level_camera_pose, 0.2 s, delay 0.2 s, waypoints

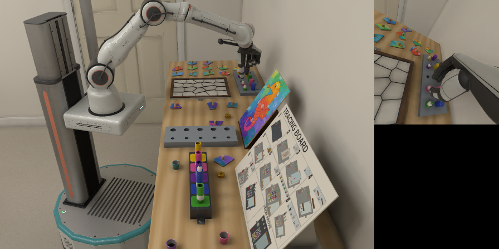R 279 678 1628, 2 100 5, 37 -5 93, 29, tips 21 42 177, 33 92 178, 9 92 178, -14 57 94, -30 55 85. Base. Camera 766, -1 52 86, 100 2 0
R570669657502600505537495593029t500500500i500500500m500500500r500500500l500500500 B500500500

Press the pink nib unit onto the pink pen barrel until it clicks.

R570670656l501500499 B499501500
